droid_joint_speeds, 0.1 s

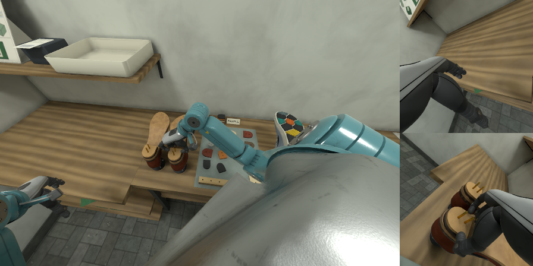R joints 14 23 -11 124 -143 93 172, 408 -185 145, -7 -2 -100, 79 60 -6, 31, tips 15 16 109, 17 79 110, 6 45 62. L joints 25 9 -15 120 4 -101 17, 482 184 187, 0 0 -100, -100 0 0, 96, tips 15 12 123, 21 -106 124, 4 -106 125. Torso joints 358. Base. Head -42 49. Camera 109 -52 628, 48 -44 -76, -67 -74 0

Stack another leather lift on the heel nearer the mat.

[0.00, 0.00, 0.00, 0.00, 0.00, 0.00, 0.00, 0.65, 0.003, -0.003, 0.010, -0.001, 0.009, 0.016, 0.000, 0.000, 0.000, 0.00, 0.00, 0.00, 0.00, 0.00, 0.00, 0.00, 0.00, 0.000, 0.000, 0.000, 0.000, 0.000, 0.000, 0.000, 0.000, 0.000, 0.000, 0.000, 0.000, 0.00, 0.00, 0.00]
